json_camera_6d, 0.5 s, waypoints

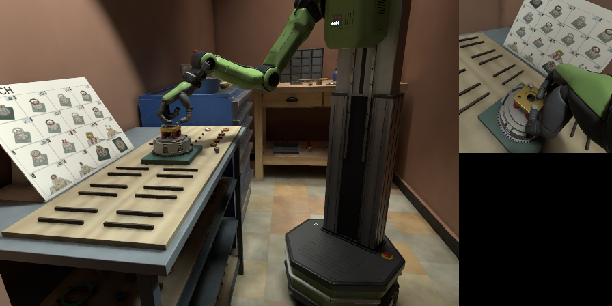R -166 -87 900, 9 100 3, -99 9 -14, 11, tips 17 28 107, 17 65 108, 7 43 73, -10 40 65. Base. Camera 1121, -5 -95 -31
{"arm": {"position": [-0.166, -0.087, 0.900], "rotation": [0.138, 0.016, -0.990, -0.986, 0.092, -0.136], "gripper": 0.011, "thumb": [0.017, 0.028, 0.107], "index": [0.017, 0.065, 0.108], "middle": [0.007, 0.043, 0.073], "ring": [-0.010, 0.040, 0.065]}, "base": [0.000, 0.000, 0.000]}

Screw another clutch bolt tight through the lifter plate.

{"arm": {"position": [-0.169, -0.114, 0.891], "rotation": [0.510, 0.243, -0.825, -0.859, 0.200, -0.472], "gripper": 0.011, "thumb": [0.018, 0.028, 0.107], "index": [0.017, 0.065, 0.107], "middle": [0.007, 0.044, 0.074], "ring": [-0.010, 0.040, 0.066]}, "base": [0.000, 0.000, 0.000]}
